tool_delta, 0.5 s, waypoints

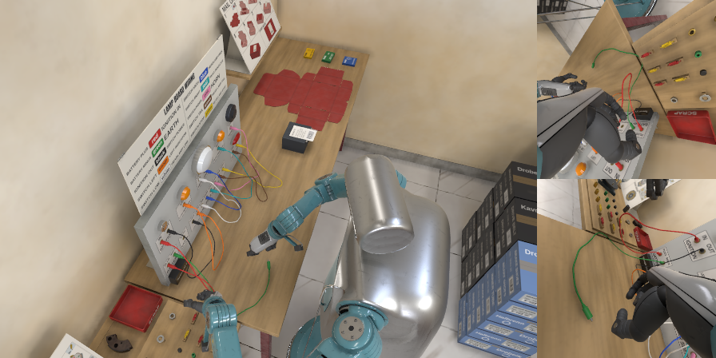R -17 1232 690, 2 97 24, -94 10 -32, 12, tips 18 28 107, 18 66 108, 6 43 74. L -225 1121 470, -85 39 36, -53 -64 -56, 13, tips 18 -27 107, 18 -66 107, 6 -44 74. Base. Camera 1329, 0 77 64, 100 0 0

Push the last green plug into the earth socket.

R509482551491526520501t500499500i500500500m500500500 L500500500500500500500t500500500i500500500m500500500 B500500500
